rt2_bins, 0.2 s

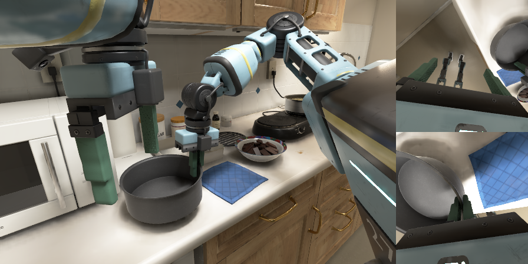R 417 -327 81, 7 7 -100, -73 -67 -10, 7. L 432 -30 260, 0 0 -100, 0 -100 0, 110. Camera 302 191 382, 19 -93 -33, -98 -18 -4

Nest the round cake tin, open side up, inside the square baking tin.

0 125 106 151 127 128 105 254 128 128 128 128 128 128 0
